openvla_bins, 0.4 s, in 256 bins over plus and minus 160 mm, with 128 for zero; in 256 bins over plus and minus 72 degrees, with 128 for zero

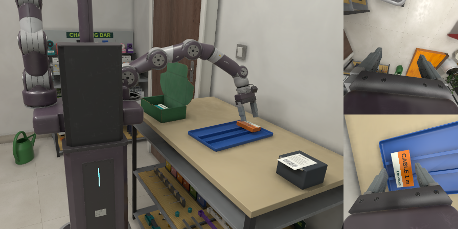R 386 12 1394, 23 97 6, -84 23 -48, 73. L -658 -165 1407, -12 88 45, -89 11 -44, 94. Base. Camera 544, 4 -94 -34

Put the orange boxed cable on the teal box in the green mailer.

127 150 135 128 128 128 185 128 128 128 128 128 128 255 128 128 128
